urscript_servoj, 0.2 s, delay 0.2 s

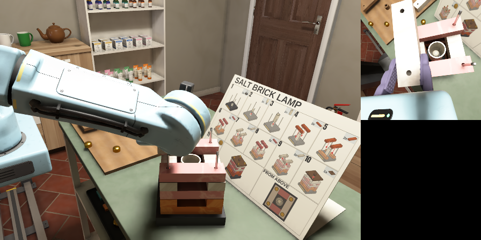R joints 96 65 63 83 -28 83 54, 411 -405 227, 43 66 -61, 84 -54 1, 40. Torso joints 576. Base. Camera 119 -842 544, 51 73 -46, 83 -56 2
servoj([1.6674, 1.1373, 1.1046, 1.4553, -0.4919, 1.4539, 0.9414])
rq_move(114)
set_torso([0.576])
set_base([0.000, 0.000, 0.0000])

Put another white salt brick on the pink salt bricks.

servoj([1.6582, 1.1495, 1.0997, 1.4390, -0.4937, 1.4597, 0.9321])
rq_move(149)
